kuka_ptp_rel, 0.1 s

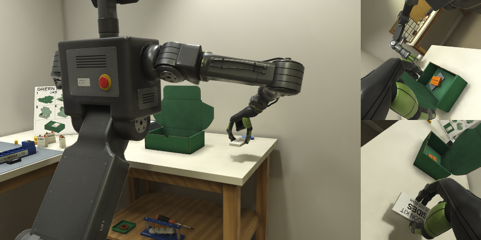R joints 53 77 -67 102 116 -62 -72, 385 -314 878, 0 2 -100, 10 99 2, 40, tips 15 17 124, 24 72 126, 6 72 125, -10 42 57, -22 42 51. L joints 71 53 -61 86 131 -88 -84, 444 193 1028, 2 -34 -94, 42 86 -30, 73, tips 14 -3 125, 24 -90 126, 7 -90 126, -10 -40 66, -22 -39 59. Torso joints 425. Base. Camera -774 -676 1184, 87 47 -18, 47 -88 -3

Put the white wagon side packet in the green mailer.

R: PTP_REL {A1 0.00, A2 -0.02, A3 0.00, A4 -0.05, A5 0.02, A6 -0.02, A7 -0.04}
R: GRIP(25.0)
L: PTP_REL {A1 1.41, A2 -4.28, A3 -0.04, A4 -8.01, A5 -0.54, A6 -5.22, A7 -4.99}
L: GRIP(73.0)
